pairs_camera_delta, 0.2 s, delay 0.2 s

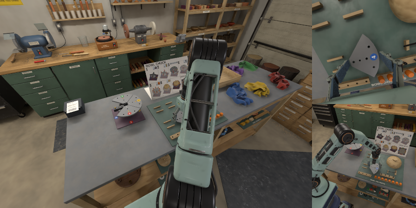R 184 94 894, 0 73 68, 90 -30 33, 107. Base. Camera 716, 0 -73 -68

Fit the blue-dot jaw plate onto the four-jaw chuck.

position x=+0 y=-1 z=+0 rotation rx=+0.1 ry=+0.0 rz=+0.0 grip=-20 | base forward=+0 left=+0 turn_left=+0.0
